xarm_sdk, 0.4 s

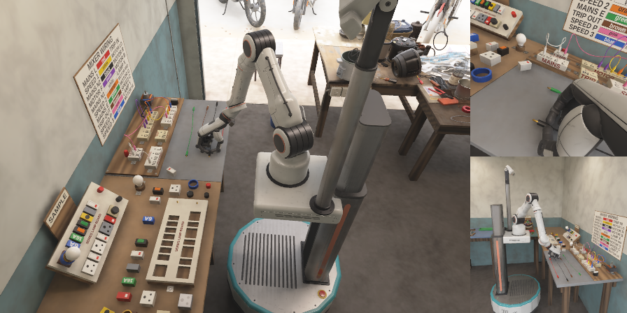R 429 -270 -3, -1 31 -95, 100 5 0, 0, tips 25 51 154, 26 78 156, 9 62 103, -14 58 91, -30 56 82. Base. Camera 186 869 1132, 7 -70 -71, -100 -9 0
arm.set_servo_cartesian([428.7, -269.6, -3.2, 179.7, -18.0, 93.2])
arm.set_gripper_position(0)
arm.move_thumb(24.9, 51.1, 153.7)
arm.move_index(26.2, 77.5, 156.3)
arm.move_middle(9.4, 62.1, 102.5)
arm.move_ring(-13.8, 57.6, 91.2)
arm.move_little(-30.1, 55.8, 82.4)
base.move(0.0, 0.0, 0.0)

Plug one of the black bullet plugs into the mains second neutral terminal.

arm.set_servo_cartesian([428.1, -269.1, 6.3, 179.7, -18.1, 93.2])
arm.move_thumb(24.7, 54.0, 153.2)
arm.move_index(27.2, 74.5, 155.3)
arm.move_middle(9.5, 61.8, 95.5)
arm.move_ring(-14.2, 58.6, 85.0)
arm.move_little(-29.9, 57.3, 77.2)
base.move(-0.1, 0.0, 0.0)
